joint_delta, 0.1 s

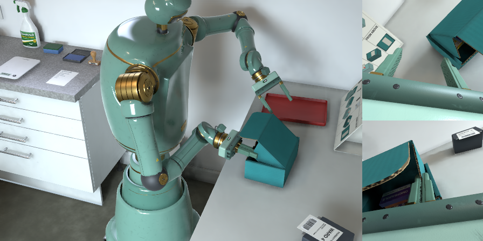R joints 22 18 -70 112 -33 -102 119, 451 -75 107, 98 -18 -10, -19 -97 -12, 2. L joints 85 64 -95 133 44 -57 37, 492 176 178, 68 -37 -63, -72 -48 -50, 78. Torso joints 304. Base. Camera 666 -1429 1153, -29 78 -55, 94 33 -2

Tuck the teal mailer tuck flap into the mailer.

R500501499499498501503498 L642451470491777400311508 B500500500
